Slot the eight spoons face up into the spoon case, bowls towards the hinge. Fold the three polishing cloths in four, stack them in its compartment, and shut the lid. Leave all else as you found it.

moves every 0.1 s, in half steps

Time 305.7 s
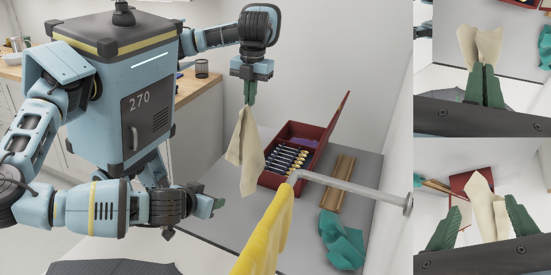C531 R500644411544553573414500552060e401599362 L530597458500600500586500449002e546559531

hold
hold
hold
hold
hold
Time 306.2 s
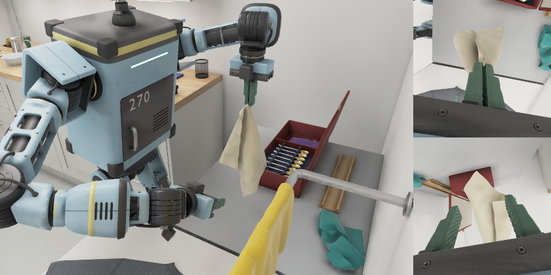C531 R500644411544553573414500552060e401599362 L530597458500600500586500449002e546559531

hold
hold
hold
hold
hold
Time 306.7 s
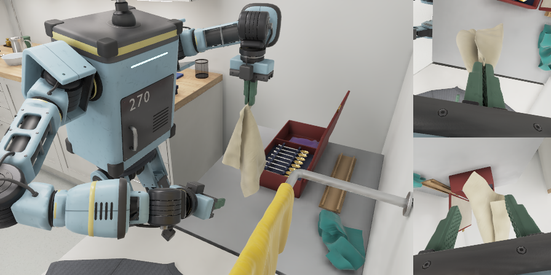C531 R500644411544553573414500552060e401599362 L530597458500600500586500449002e546559531

hold
hold
hold
hold
hold
